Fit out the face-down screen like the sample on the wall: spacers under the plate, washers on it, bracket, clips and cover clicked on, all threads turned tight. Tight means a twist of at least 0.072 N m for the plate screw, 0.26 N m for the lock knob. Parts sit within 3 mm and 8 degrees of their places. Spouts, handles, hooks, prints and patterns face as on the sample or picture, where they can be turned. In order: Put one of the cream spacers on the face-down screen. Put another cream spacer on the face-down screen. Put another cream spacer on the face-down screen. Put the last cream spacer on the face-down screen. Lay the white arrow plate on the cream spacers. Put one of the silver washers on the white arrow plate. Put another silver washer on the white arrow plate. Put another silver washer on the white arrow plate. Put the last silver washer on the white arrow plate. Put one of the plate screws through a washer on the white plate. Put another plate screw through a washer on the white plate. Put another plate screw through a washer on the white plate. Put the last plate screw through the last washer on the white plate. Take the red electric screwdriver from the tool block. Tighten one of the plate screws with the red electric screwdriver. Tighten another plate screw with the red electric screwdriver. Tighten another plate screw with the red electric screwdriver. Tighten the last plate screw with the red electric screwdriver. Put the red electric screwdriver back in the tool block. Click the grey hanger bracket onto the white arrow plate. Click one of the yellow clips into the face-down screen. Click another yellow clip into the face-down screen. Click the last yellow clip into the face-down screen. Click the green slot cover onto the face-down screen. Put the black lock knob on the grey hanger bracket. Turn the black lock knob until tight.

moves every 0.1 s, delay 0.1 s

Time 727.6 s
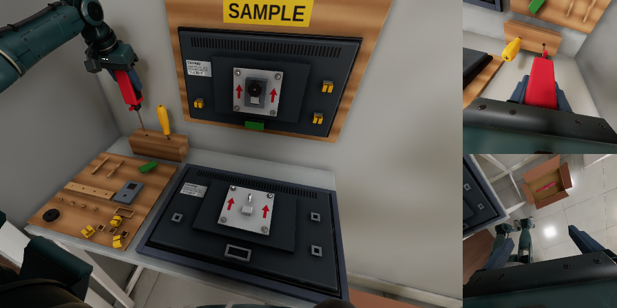C541 R599557255500600500591500458110e627535193 L422574404508594533403500525042e399537315 E524541

L502513501
L501515500
L501521499
L501527500
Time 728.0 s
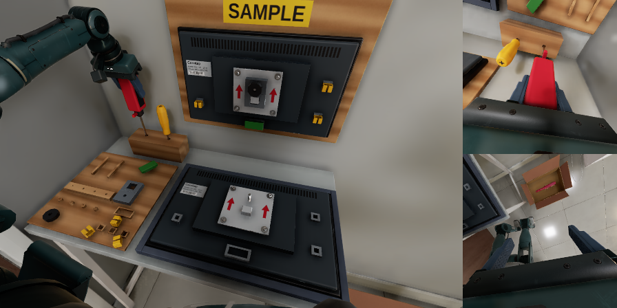C541 R599557255500600500591500458110e627535193 L422582405508594534403500525042e398540314 E524541

L501528500
L500524499e498504500
L500517499
L500510499
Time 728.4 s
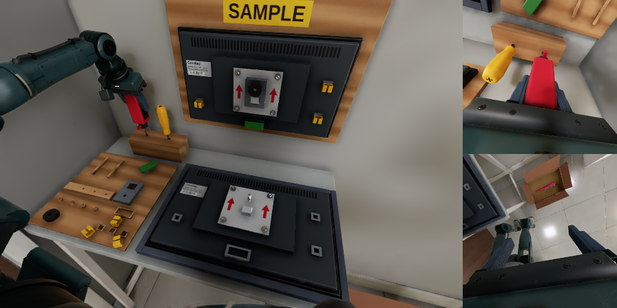C541 R599558255500600500591500458110e627535193 L423592405508594534403500525042e398543314 E524541

hold
L500500499
hold
L500499500499500500500
hold
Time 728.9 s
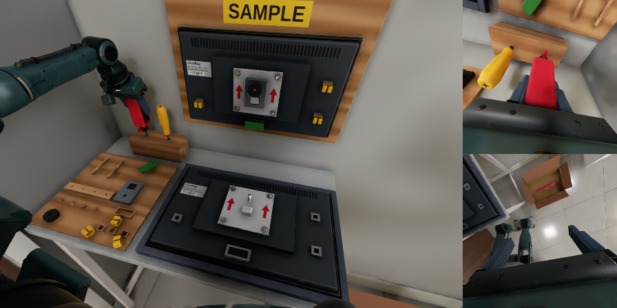C541 R599558255500600500591500458110e627535193 L423594405508594534403500525042e398543314 E524541

hold
L500500499500500500522
hold
hold
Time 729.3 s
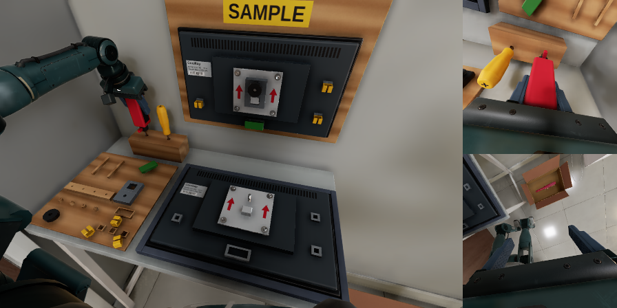C541 R599558255500600500591500458110e627535193 L423594405508594533403500525045e398543314 E524541

hold
hold
hold
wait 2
L500491500
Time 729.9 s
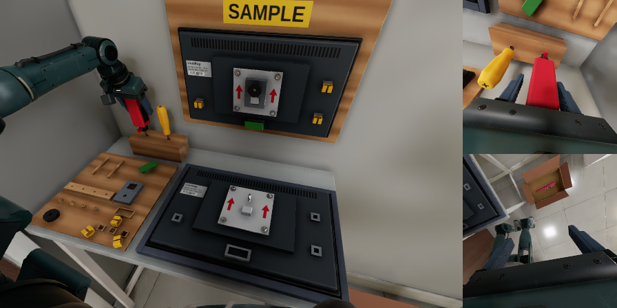C541 R599558255500600500591500458110e627535193 L422594405508594533403500525064e398543314 E524541

L500479500
L500462497
L500451492499500500500
L499453483497500501500
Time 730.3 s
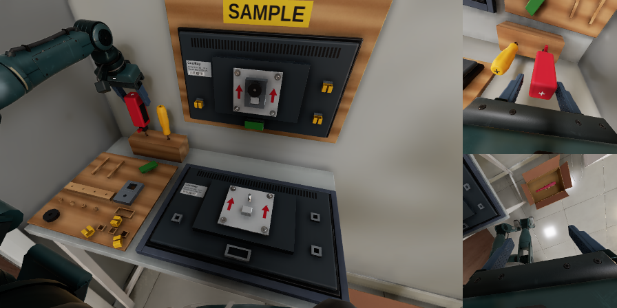C541 R599558255500600500591500458110e627535193 L423583404508594533403500525064e398541314 E524541

L499465471494500502500
L499485458491500502500
L498503448490500502500
L497522443489500503500
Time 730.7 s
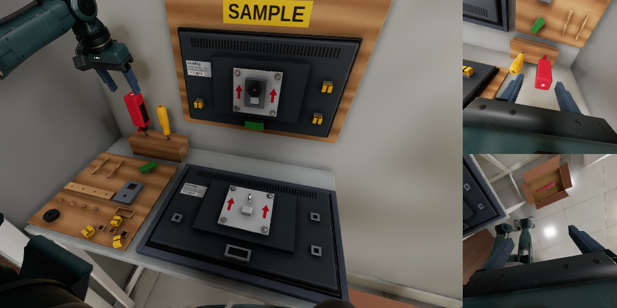C541 R599558255500600500591500458110e627535193 L422571387506597523403500525064e391538308 E524541

L498536444489500503500
L499547447489500502500
L499553452490500502500
L499557459492500502500
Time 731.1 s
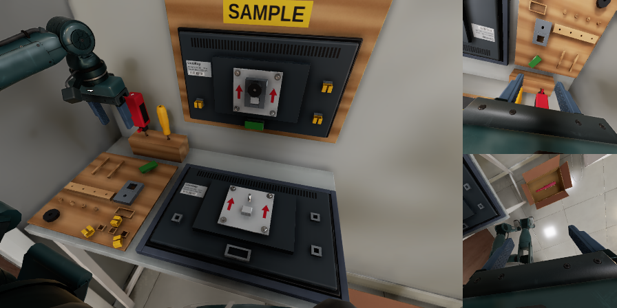C541 R599558255500600500591500458110e627535193 L421589365502600508403499525064e382542296 E524541

L499559466493500501500
L499560474495500500500
L499558481496500500500
L500544490
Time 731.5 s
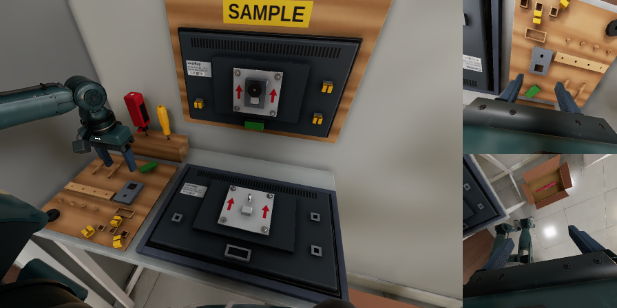C541 R599558255500600500591500458110e627535193 L421614353500600501403500525064e379544292 E524541

L500528496
L500513499
hold
hold
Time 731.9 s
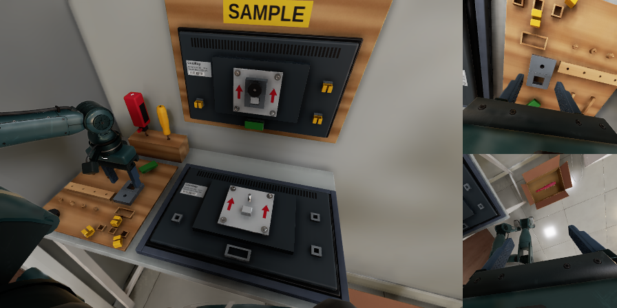C541 R599558255500600500591500458110e627535193 L421622352500600500403500525064e380545293 E524541

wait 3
L500505500
L501511500
L501516500
L500517500
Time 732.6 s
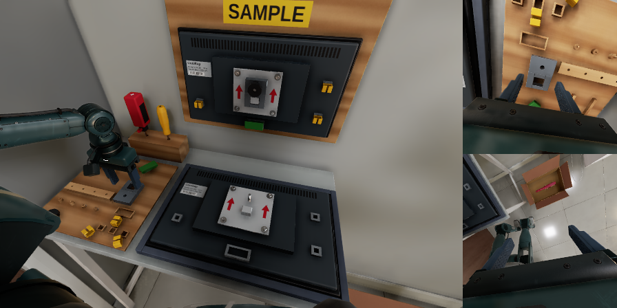C541 R599558255500600500591500458110e627535193 L421624352500600500403500525064e380545294 E524541

L500516500
L500513500
L500508500
hold
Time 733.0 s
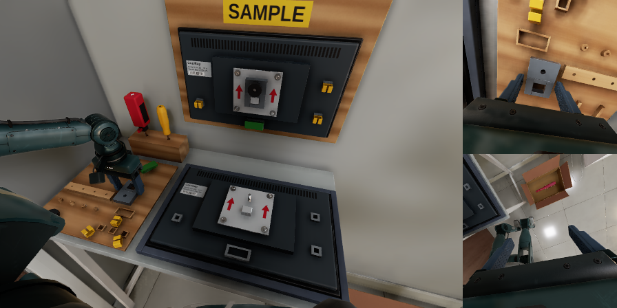C541 R599558255500600500591500458110e627535193 L421631352500600500403500525064e381546295 E524541

hold
L500500500500500500481
hold
hold
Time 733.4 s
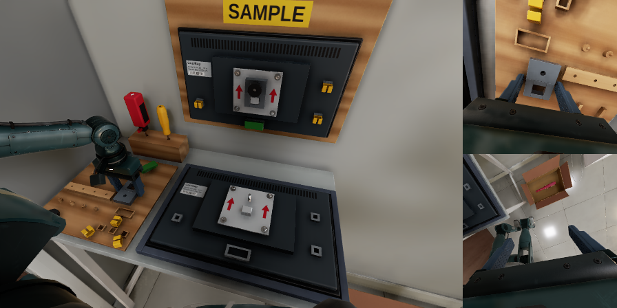C541 R599558255500600500591500458110e627535193 L421631352500600500403500525058e381546296 E524541

hold
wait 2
L500498500
L501495500
L503488500500503500500
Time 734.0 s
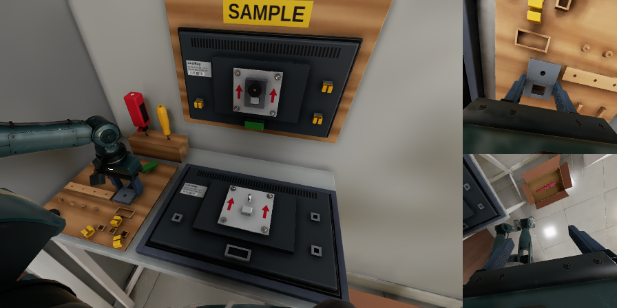C541 R599558255500600500591500458110e627535193 L421631352500600500403500525053e381546296 E524541

L508481498500508500500
L520475495500521500500
L531472491500533500500
L538474490500540500500
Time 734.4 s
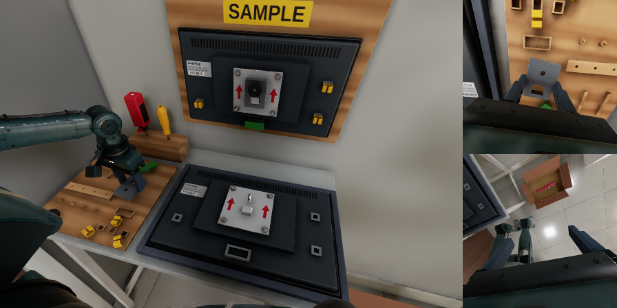C541 R599558255500600500591500458110e627535193 L427622351500600500411500545053e381545295 E524541

L541478488500543500500
L543482488500545500500
L543484488500546500500
L543486488500546500500e519500523
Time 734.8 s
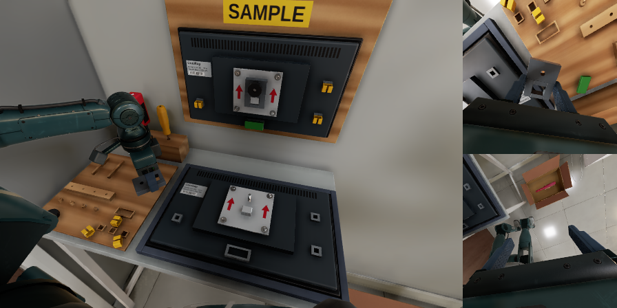C541 R599558255500600500591500458110e627535193 L445613346500600500456500590053e385546300 E524541

L544487489500546500500
L544488488500547500500
L544490487499547500500
L544491488499546499500
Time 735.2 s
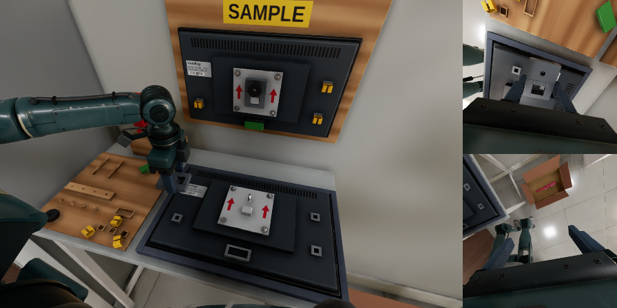C541 R599558255500600500591500458110e627535193 L466607340499600500532500595053e396547313 E524541

L545492488500546499500
L544493488500547499500e535499523
L544495488500547499500e538496522
L544497488500547499500
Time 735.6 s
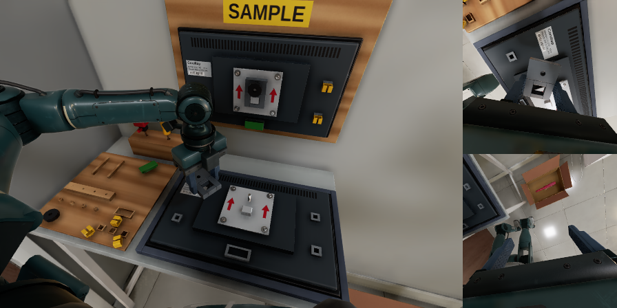C541 R599558255500600500591500458110e627535193 L483605335500600500580500560053e407547320 E524541

L544500488500546499500
L543504489500545499500
L538508489500541500500
L527512492501529500500
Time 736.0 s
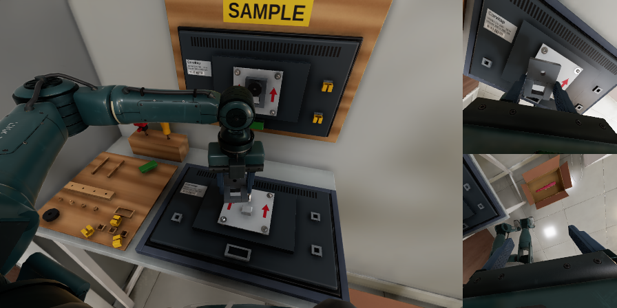C541 R599557255500600500591500458110e627535194 L503606330500600499599500490053e428548329 E524541

L515513496501516499500
L506509498500507499500
hold
hold
